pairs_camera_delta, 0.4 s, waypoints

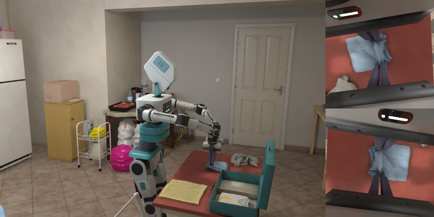R 363 413 2150, 1 96 27, 94 8 -34, 7. L 394 392 2244, -3 99 15, -94 -8 34, 5. Base. Camera 895, 0 -98 -21

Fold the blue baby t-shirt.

R: position x=+14 y=-42 z=-16 rotation rx=+0.2 ry=+0.1 rz=-0.6 grip=+1 | L: position x=+17 y=-43 z=-14 grip=-3 | base forward=+0 left=+0 turn_left=+0.0
